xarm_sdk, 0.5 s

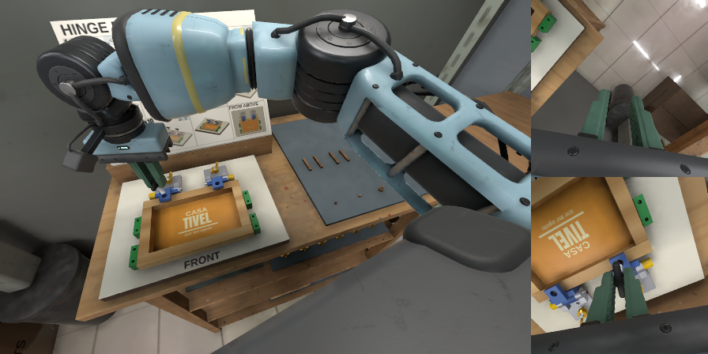R 537 51 113, 0 0 -100, 37 93 0, 12. L 401 308 244, 0 0 -100, -42 91 0, 25. Base. Head -26 48. Camera 197 -35 422, 60 -29 -74, -44 -90 0
right.set_servo_cartesian([537.0, 50.9, 113.4, 179.9, -0.1, 158.3])
right.set_gripper_position(94)
left.set_servo_cartesian([401.3, 307.8, 243.8, 179.7, 0.1, -155.1])
left.set_gripper_position(194)
base.move(0.0, 0.0, 0.0)
head.move(-26.0, 48.0)

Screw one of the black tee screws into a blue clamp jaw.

right.set_servo_cartesian([536.8, 50.9, 107.5, 179.9, -0.1, 158.3])
right.set_gripper_position(2)
left.set_servo_cartesian([401.5, 308.1, 243.7, 179.7, 0.1, -155.1])
base.move(0.0, 0.1, 0.0)
head.move(-25.9, 48.0)
